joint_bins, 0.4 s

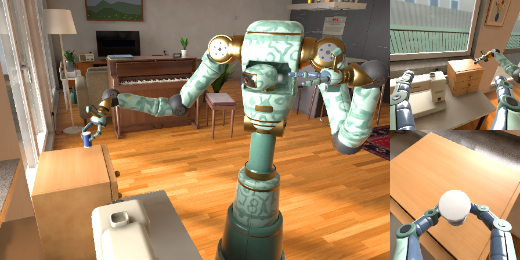R joints 6 32 50 78 -129 71 -137, 345 -537 1071, 76 -7 -65, -9 -100 -1, 21, tips 0 -16 96, 0 16 96. L joints 16 19 18 138 -86 82 -110, 309 104 1325, 38 -92 -7, -92 -38 3, 83, tips 0 50 96, 0 -49 97. Torso joints 590. Camera 1025 132 1447, -86 -35 -36, -38 92 2

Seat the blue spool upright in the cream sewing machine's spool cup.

147 114 95 158 109 141 154 20 128 128 128 128 128 128 128 128 128 128 128 128 128 255 128 128 128 128 128 128 128
